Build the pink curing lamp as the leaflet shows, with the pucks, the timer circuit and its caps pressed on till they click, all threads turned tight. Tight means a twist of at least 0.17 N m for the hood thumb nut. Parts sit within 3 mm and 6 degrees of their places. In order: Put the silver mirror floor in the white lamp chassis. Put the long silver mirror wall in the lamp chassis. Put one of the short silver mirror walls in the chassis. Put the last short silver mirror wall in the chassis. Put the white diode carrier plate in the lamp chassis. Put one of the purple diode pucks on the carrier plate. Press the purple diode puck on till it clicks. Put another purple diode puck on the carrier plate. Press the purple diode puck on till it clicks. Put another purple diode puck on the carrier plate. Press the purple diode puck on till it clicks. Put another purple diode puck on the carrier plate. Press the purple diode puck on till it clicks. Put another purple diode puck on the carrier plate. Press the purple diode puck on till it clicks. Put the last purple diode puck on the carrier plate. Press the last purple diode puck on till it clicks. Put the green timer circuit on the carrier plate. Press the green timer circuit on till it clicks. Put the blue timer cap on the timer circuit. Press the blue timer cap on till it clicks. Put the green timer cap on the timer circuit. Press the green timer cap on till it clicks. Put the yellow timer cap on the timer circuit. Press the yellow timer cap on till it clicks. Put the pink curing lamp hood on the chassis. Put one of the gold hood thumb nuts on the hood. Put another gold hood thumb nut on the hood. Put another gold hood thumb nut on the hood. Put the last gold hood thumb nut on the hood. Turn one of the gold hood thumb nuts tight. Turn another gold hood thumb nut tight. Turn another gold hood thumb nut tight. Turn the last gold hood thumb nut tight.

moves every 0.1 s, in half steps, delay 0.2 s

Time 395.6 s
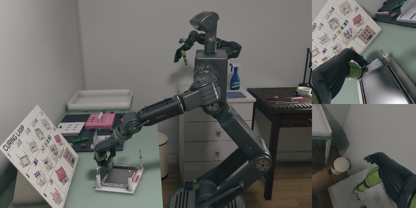C518 R544599799500600500437500578096t515488623i521606624m504606625r487607622l472604602e631572763 L446647514491600498598508482000t514459623i524448626m506447625r490457556l478458551e544577521

hold
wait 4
L500502502502500500500
L500504504
L498504502504500498500
L498506500506500499500
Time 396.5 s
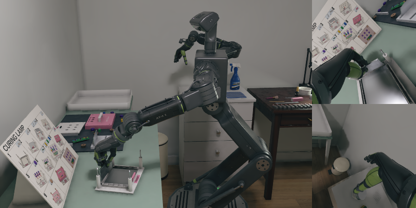C518 R544599799500600500437500578096t515488623i521606624m504606625r487607622l472604602e631572763 L447648514491600499598509482000t514459623i524448626m506447625r490457556l478458551e544577521

L498508498
L498512498504500498500
L498514498
L498516498t506460476i492524487m498521487
Lt502485494i497509496m499508496
